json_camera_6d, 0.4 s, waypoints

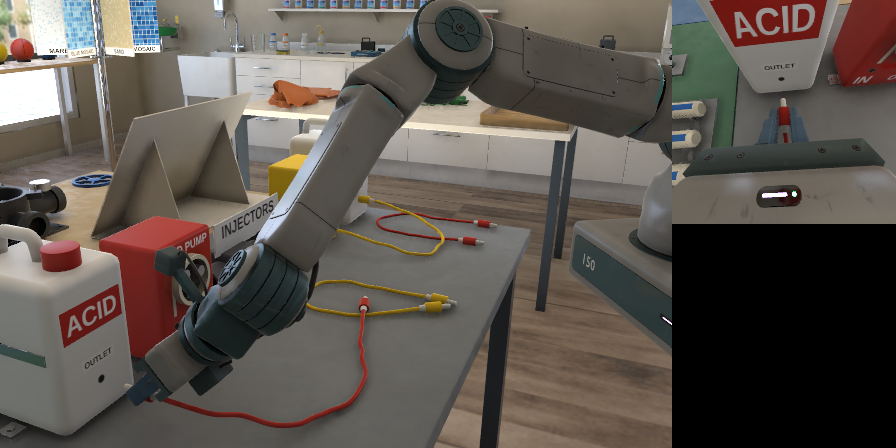R -217 187 723, -66 55 51, 42 -29 86, 16. Base. Camera 472, 0 -94 -33
{"arm": {"position": [-0.217, 0.187, 0.723], "rotation": [-0.627, -0.778, 0.036, 0.416, -0.295, 0.860], "gripper": 0.016}, "base": [0.000, 0.000, 0.000]}

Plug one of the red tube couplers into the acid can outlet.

{"arm": {"position": [-0.227, 0.185, 0.726], "rotation": [-0.626, -0.779, 0.037, 0.417, -0.295, 0.860], "gripper": 0.000}, "base": [0.000, 0.000, 0.000]}
